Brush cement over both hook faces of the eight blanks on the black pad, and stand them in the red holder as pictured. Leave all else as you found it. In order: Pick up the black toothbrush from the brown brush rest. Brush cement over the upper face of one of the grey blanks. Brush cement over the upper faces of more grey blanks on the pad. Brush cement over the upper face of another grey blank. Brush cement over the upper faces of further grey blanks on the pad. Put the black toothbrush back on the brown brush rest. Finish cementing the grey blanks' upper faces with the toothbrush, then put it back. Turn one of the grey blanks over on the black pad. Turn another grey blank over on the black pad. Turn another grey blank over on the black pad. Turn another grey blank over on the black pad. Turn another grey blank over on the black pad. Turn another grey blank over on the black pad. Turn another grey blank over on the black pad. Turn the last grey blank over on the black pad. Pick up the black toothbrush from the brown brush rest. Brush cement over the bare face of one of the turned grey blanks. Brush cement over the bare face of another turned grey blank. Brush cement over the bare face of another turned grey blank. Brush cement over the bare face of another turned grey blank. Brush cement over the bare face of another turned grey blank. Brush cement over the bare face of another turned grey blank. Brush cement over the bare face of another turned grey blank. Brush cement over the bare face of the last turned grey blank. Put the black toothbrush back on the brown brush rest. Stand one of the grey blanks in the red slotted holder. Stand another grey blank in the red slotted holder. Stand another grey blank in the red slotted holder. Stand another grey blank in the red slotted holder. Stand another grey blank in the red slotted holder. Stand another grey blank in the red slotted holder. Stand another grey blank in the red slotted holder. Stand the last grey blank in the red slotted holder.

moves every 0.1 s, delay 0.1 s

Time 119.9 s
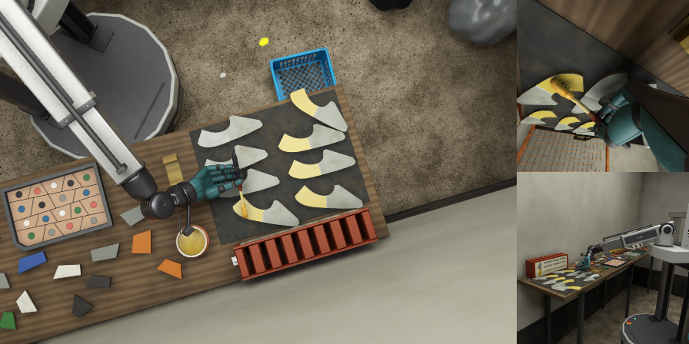C585 R481818276597500522492594533005t514536622i521556621m505555623r487554620l473553607e421782277

R518501521
R536501497
R538501473
R533501466
R523500473
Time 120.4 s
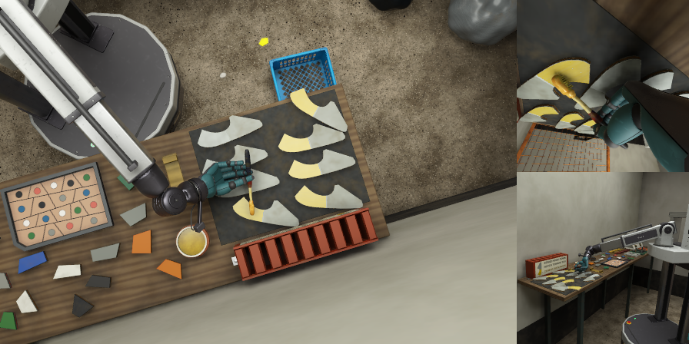C585 R492818275597500523492594533005t514536622i521556621m505556623r487554621l473553607e428783279

R492500491
R462500507
R451500520
R456498525
R470488518
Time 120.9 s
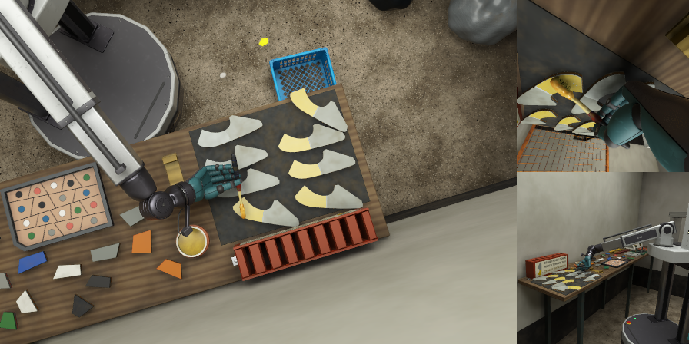C585 R478818278598500522493594533005t514536622i521556621m505555623r487554620l473553607e416782280

R480479507
R479478491500501500500
R474483478500502500500
R472488470500503500500
R472490467500503500500
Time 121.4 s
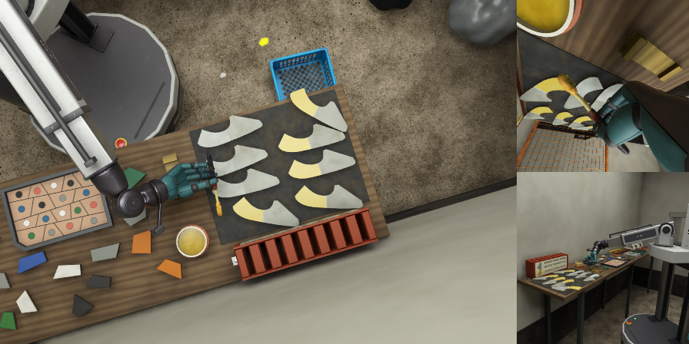C585 R465809274598500520493594533005t515536622i521558622m505555623r488551619l473553607e407774280

R471491466500503500500
R472494467500503500500
R476501471500503500500
R482509475
R491515484500501500500
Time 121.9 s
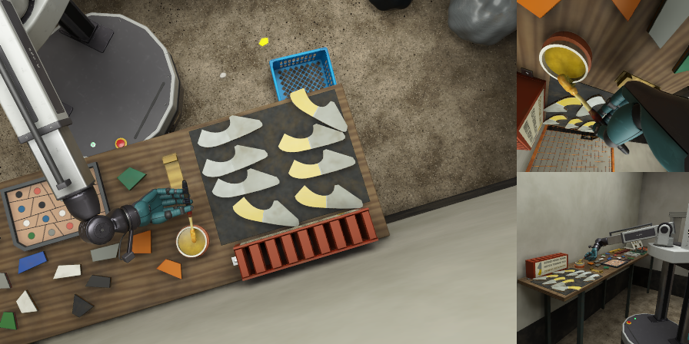C585 R450806256599500515495594533005t515536622i521558622m505555623r488551619l473553607e394772267

R498516492
R501510497
R501503499i499493498m500498499
hold
hold
R502490502
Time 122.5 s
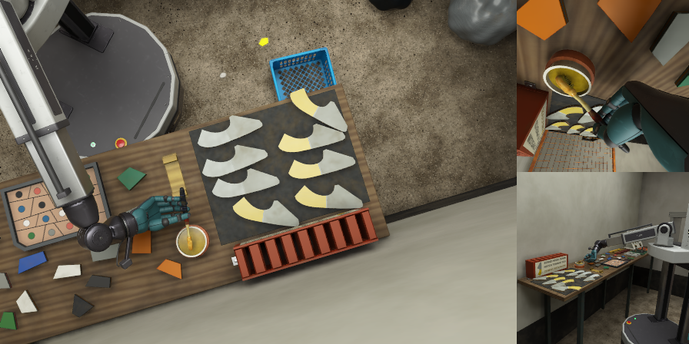C585 R449811253599500514495594533005t515536622i521557622m505555623r488552620l473553607e392777262

R503482508501501501500
R510485522500499501500
R517494536500497500500
R521501543500496500500
R522506544500495500500
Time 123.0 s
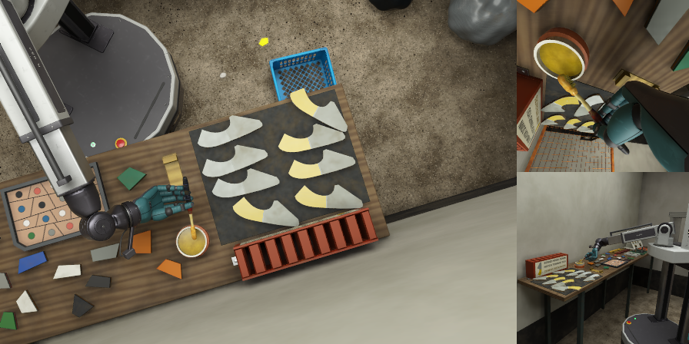C585 R453806262599501516494594533005t515536622i521557622m505555622r488551619l473553607e395771271

R522510544500496500500
R521513541500497500500
R516512532
R511510521
R506506510
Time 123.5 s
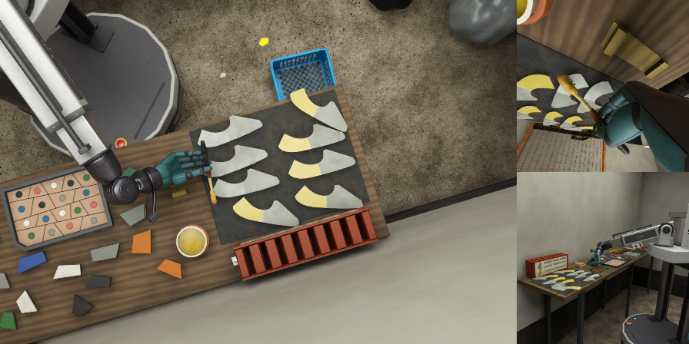C585 R464811286598501521492594532005t515536622i521557622m505555622r488551619l473553607e404776290

hold
hold
hold
R501511498502497499500
R501520500502495498500
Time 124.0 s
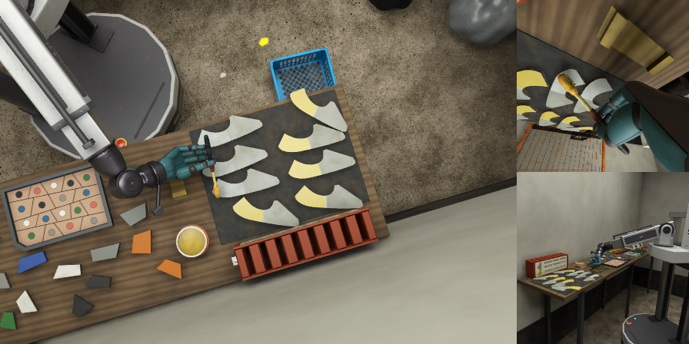C585 R465813287598501522492594533005t515536622i521557622m505555622r488551619l473553607e405776290

R500515515501496498500
R501504529
R514500512501500501500i500496499m500498500r501493497
R529500487
R543501486
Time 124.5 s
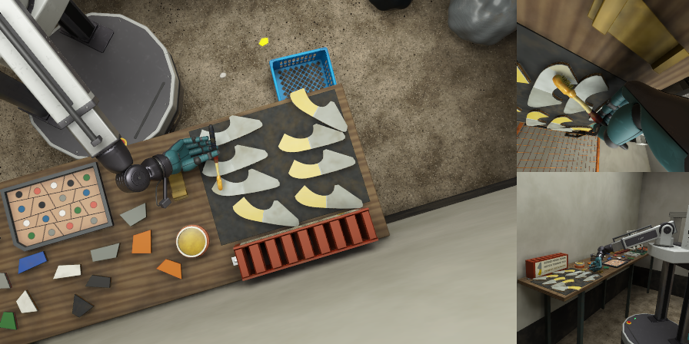C585 R469818293597499526492594534005t514536622i521556621m504556623r487554620l473553607e407781293

R543501498
R510501495
R471500485
R450500488
R452500500
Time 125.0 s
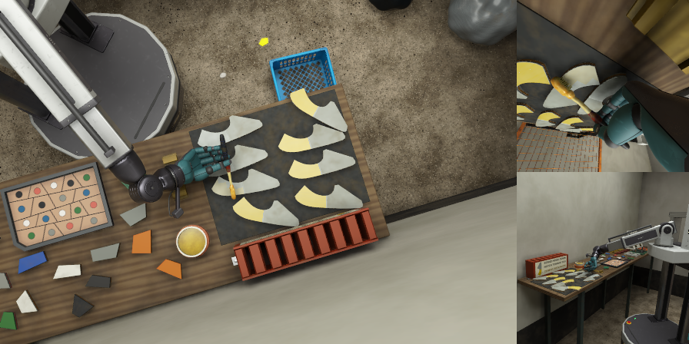C585 R472818287597499526492594534005t514536622i521556621m504556623r487554620l473553607e414782287

R477500517
R507500526
R533501512
R545501492
R544501484
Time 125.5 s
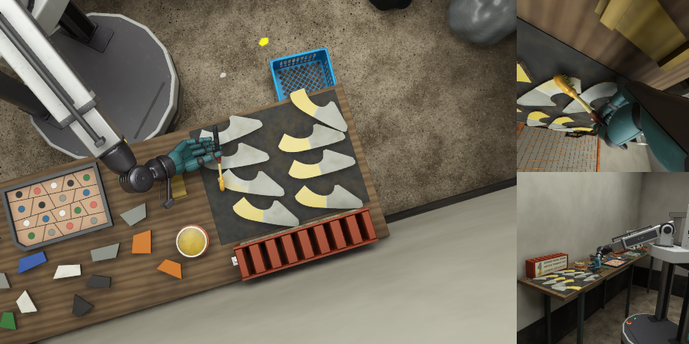C585 R472818293597499526492594534005t514536622i521556621m504556623r487554620l473553607e409782293

R532501486
R498500488
R464500489
R448500497
R452500506
